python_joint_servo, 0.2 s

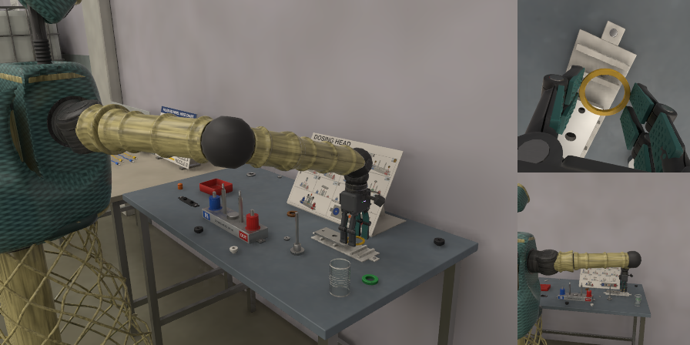R joints 109 80 53 87 -86 -72 92, 646 -733 60, 0 0 -100, -100 -5 0, 55. Torso joints 729. Base. Camera -377 -1515 668, 61 73 -30, 76 -65 -4
arm.servo_j([1.909, 1.399, 0.917, 1.522, -1.503, -1.258, 1.612])
arm.gripper.move(0.055)
torso.move(0.729)
base.move(0.000, 0.000, 0.000)

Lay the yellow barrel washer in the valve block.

arm.servo_j([1.956, 1.425, 0.917, 1.637, -1.538, -1.308, 1.664])
arm.gripper.move(0.052)
